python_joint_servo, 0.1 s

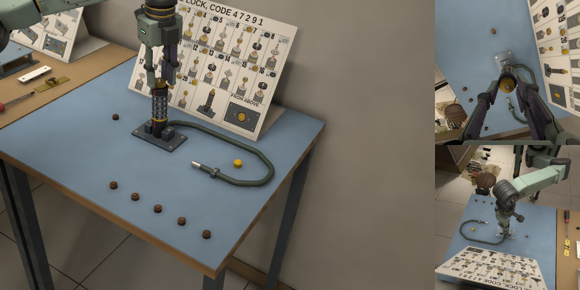R joints -28 119 88 67 63 103 -114, 797 -97 172, 0 0 -100, 95 -31 0, 35. Torso joints 577. Base. Camera 80 -643 679, 70 37 -61, 52 -85 8
arm.servo_j([-0.484, 2.081, 1.533, 1.164, 1.107, 1.797, -1.998])
arm.gripper.move(0.035)
torso.move(0.577)
base.move(0.000, 0.000, 0.000)

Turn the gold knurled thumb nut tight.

arm.servo_j([-0.484, 2.087, 1.542, 1.162, 1.098, 1.792, -2.509])
